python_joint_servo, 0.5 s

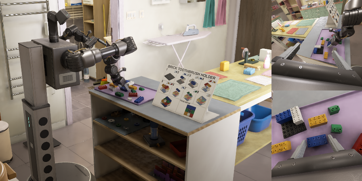R joints 101 8 -123 114 -62 -38 8, 547 -83 25, 58 6 -81, 12 -99 1, 73. L joints 68 54 -36 132 -64 -4 -101, 506 167 291, 49 -75 -44, -85 -32 -42, 110. Torso joints 717. Base. Camera -842 -2090 870, 56 75 -33, 80 -60 0
right.servo_j([1.768, 0.133, -2.147, 1.995, -1.077, -0.655, 0.135])
right.gripper.move(0.073)
left.servo_j([1.191, 0.944, -0.622, 2.306, -1.120, -0.065, -1.764])
left.gripper.move(0.110)
torso.move(0.717)
base.move(0.000, 0.000, 0.000)

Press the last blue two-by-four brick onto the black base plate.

right.gripper.move(0.050)
